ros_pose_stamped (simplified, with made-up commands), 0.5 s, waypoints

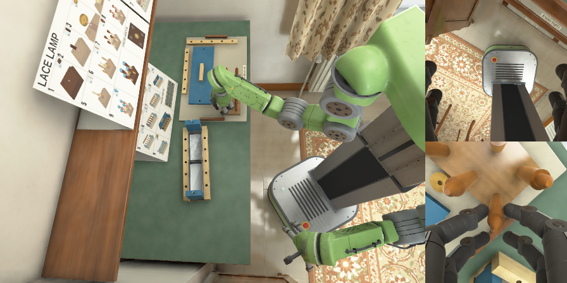R 337 -534 79, 0 0 -100, -25 97 0, 15, tips 18 -15 147, 18 16 147, -18 15 147, -18 -16 147. L 373 119 177, 0 0 -100, 0 -100 0, 126, tips 18 74 147, 18 -74 147, -18 -74 147, -18 74 147. Base. Camera 559 -8 1213, -9 -33 -94, -88 46 -8
right_pose: {position: {x: 0.3366, y: -0.5338, z: 0.0793}, orientation: {x: 0.128, y: -0.992, z: 0.002, w: 0.001}}
right_gripper: {position: 0.0147}
right_thumb: {thumb_x: 0.0183, thumb_y: -0.0150, thumb_z: 0.1467}
right_index: {index_x: 0.0184, index_y: 0.0158, index_z: 0.1468}
right_middle: {middle_x: -0.0184, middle_y: 0.0152, middle_z: 0.1467}
right_ring: {ring_x: -0.0184, ring_y: -0.0156, ring_z: 0.1468}
left_pose: {position: {x: 0.3728, y: 0.1186, z: 0.1772}, orientation: {x: 1.000, y: 0.000, z: -0.001, w: 0.000}}
left_gripper: {position: 0.1261}
left_thumb: {thumb_x: 0.0184, thumb_y: 0.0740, thumb_z: 0.1466}
left_index: {index_x: 0.0184, index_y: -0.0741, index_z: 0.1465}
left_middle: {middle_x: -0.0184, middle_y: -0.0741, middle_z: 0.1465}
left_ring: {ring_x: -0.0184, ring_y: 0.0741, ring_z: 0.1465}
base: {forward: 0.0000, left: 0.0000, turn_left: 0.000}

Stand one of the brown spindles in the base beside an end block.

right_pose: {position: {x: 0.3366, y: -0.5336, z: 0.0795}, orientation: {x: 0.128, y: -0.992, z: 0.001, w: 0.001}}
right_gripper: {position: 0.0133}
right_thumb: {thumb_x: 0.0183, thumb_y: -0.0151, thumb_z: 0.1470}
right_index: {index_x: 0.0184, index_y: 0.0148, index_z: 0.1468}
right_middle: {middle_x: -0.0184, middle_y: 0.0048, middle_z: 0.1468}
right_ring: {ring_x: -0.0184, ring_y: -0.0050, ring_z: 0.1469}
left_pose: {position: {x: 0.3727, y: 0.1187, z: 0.1772}, orientation: {x: 1.000, y: 0.000, z: -0.001, w: 0.000}}
base: {forward: -0.0001, left: 0.0000, turn_left: 0.000}
